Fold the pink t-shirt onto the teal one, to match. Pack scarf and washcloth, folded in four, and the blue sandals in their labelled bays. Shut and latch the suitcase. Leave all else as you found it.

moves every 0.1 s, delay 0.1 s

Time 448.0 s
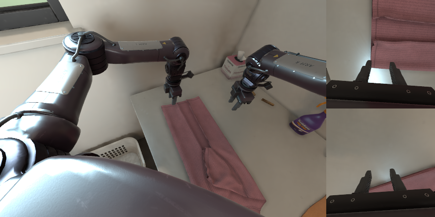C554 R590630351500600500501500400043e591534279 L512630360500600500527500404042e447543331 E520554

L521499495500505500500 B500500521
L521499495501505500500 B500501521
L520500495500504500500 B500501520
L519499496500504500500 B500501520
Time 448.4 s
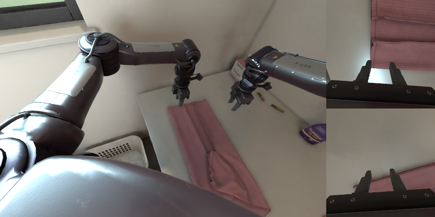C554 R590631351500600500501500400043e591535279 L522631358500600500521500402042e456543330 E520554

L518499495500504499500 B499501519
L517499494500503499500 B499501518
L517498493500503500500 B500500518
L517499494501503500500 B500500517
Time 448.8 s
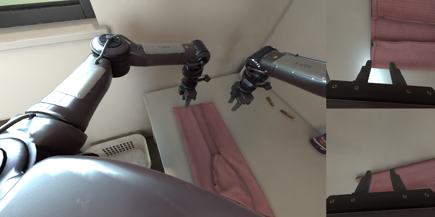C554 R590630351500600500501500400043e591535279 L530631356500600499515499401042e464544329 E520554

L516500495501503500500 B500501516
L514500495500504500500 B500501515
L512499495500503500500 B500501515
L512499494500503500500 B499500514
